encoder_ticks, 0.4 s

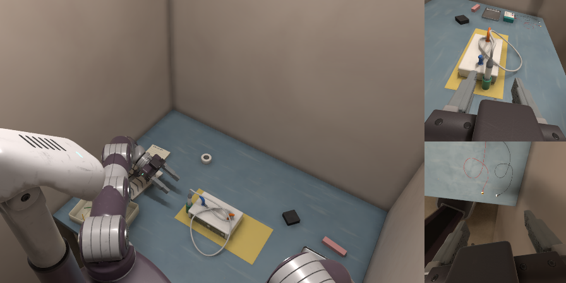R joints 12 12 37 99 0 31 -47, 403 -259 277, 0 0 -100, 59 -81 0, 94. L joints 56 101 -12 47 -133 -93 34, 424 442 149, 32 -84 -43, -94 -35 0, 60. Torso joints 858. Base. Camera -58 -302 1298, 47 51 -72, 77 -64 5
2181,2190,2465,3178,2046,2405,1508,94,2691,3200,1911,2581,536,988,2437,60,858,0,0,2048

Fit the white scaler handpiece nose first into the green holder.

2181,2190,2465,3178,2046,2405,1508,94,2693,3185,1912,2595,531,985,2435,60,858,0,0,2048
